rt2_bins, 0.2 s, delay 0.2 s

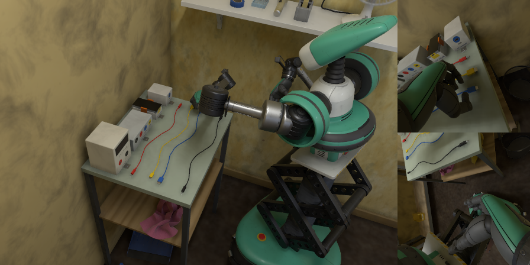R 258 -43 923, -72 64 -24, 55 32 -77, 96, tips 15 -12 123, 21 106 124, 4 106 125, -13 107 122, -28 104 102. L 564 142 825, 3 -4 -100, -82 -57 0, 12, tips 17 -28 106, 18 -66 107, 6 -43 74, -10 -40 66, -21 -39 60. Base. Camera -314 1150 1901, 48 -55 -68, -71 -70 6

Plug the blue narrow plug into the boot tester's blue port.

0 128 128 128 128 128 128 0 128 128 128 128 128 128 128 128 128 128 128 128 128 128 128 128 128 122 128 128 128 224 128 128 128 128 128 128 128 128 128 128 128 128 128 128 128 128 128 128
